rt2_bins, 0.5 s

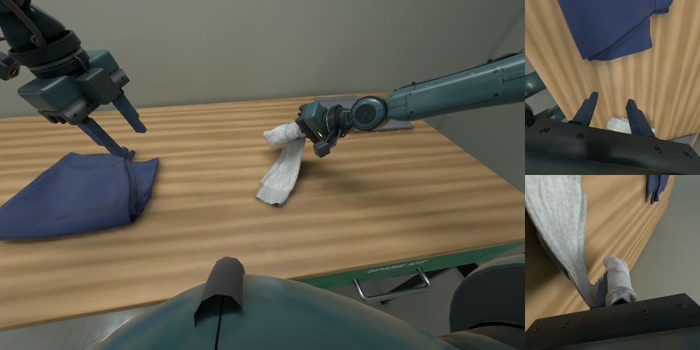R 540 -139 888, 56 63 -54, 2 65 76, 3. L 434 179 986, 10 -15 -98, 90 -41 15, 50. Base. Head -9 46. Camera 109 -12 1191, 69 -11 -72, -15 -99 0

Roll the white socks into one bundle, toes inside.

0 133 123 128 157 166 95 254 128 128 128 128 128 128 138 128 128 128 128 128
